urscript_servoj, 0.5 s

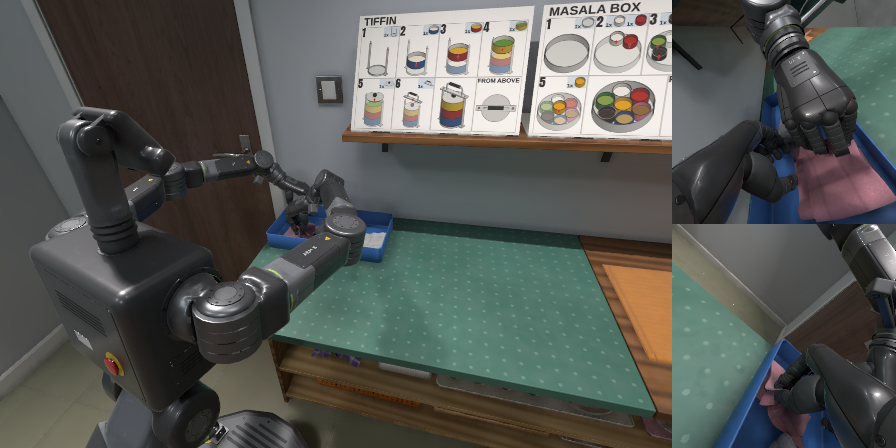R joints 87 6 -82 48 117 -68 -74, 573 73 844, 5 12 -99, -28 96 10, 0, tips 13 37 125, 20 51 126, 4 53 126, -13 47 122, -27 49 109. L joints 95 25 -99 49 -44 55 122, 657 110 860, -2 -17 -99, -39 91 -15, 31, tips 15 -25 124, 22 -71 126, 3 -71 126, -13 -70 122, -29 -72 110. Torso joints 217. Base. Camera -172 -583 1509, 69 47 -55, 52 -85 -7
servoj([1.5216, 0.0961, -1.4353, 0.8404, 2.0462, -1.1939, -1.2841]) # right
rq_move(255) # right
set_thumb([0.013, 0.037, 0.125]) # right
set_index([0.020, 0.051, 0.126]) # right
set_middle([0.004, 0.053, 0.126]) # right
set_ring([-0.013, 0.047, 0.122]) # right
set_little([-0.027, 0.049, 0.109]) # right
servoj([1.6554, 0.4397, -1.7248, 0.8575, -0.7701, 0.9584, 2.1319]) # left
rq_move(172) # left
set_thumb([0.015, -0.025, 0.124]) # left
set_index([0.022, -0.071, 0.126]) # left
set_middle([0.003, -0.071, 0.126]) # left
set_ring([-0.013, -0.070, 0.122]) # left
set_little([-0.029, -0.072, 0.110]) # left
set_torso([0.217])
set_base([0.000, 0.000, 0.0000])

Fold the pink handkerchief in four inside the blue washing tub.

set_thumb([0.017, 0.062, 0.115]) # right
set_index([0.020, 0.038, 0.121]) # right
set_middle([0.005, 0.045, 0.123]) # right
set_ring([-0.012, 0.047, 0.122]) # right
servoj([1.6336, 0.4890, -1.6664, 0.8559, -0.7247, 0.9251, 2.1007]) # left
rq_move(149) # left
set_thumb([0.015, -0.019, 0.125]) # left
set_index([0.021, -0.074, 0.125]) # left
set_middle([0.004, -0.074, 0.126]) # left
set_ring([-0.012, -0.075, 0.121]) # left
set_little([-0.028, -0.077, 0.109]) # left
